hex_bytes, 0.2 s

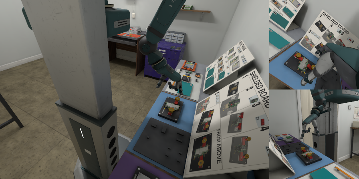R 184 356 507, 8 99 12, 89 -2 -46, 70, tips 15 -12 123, 15 104 124, 6 43 74. Base. Camera 483, 2 58 81, 100 -4 0

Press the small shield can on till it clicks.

8308066D980080080042E800800800800800800800800800800800800
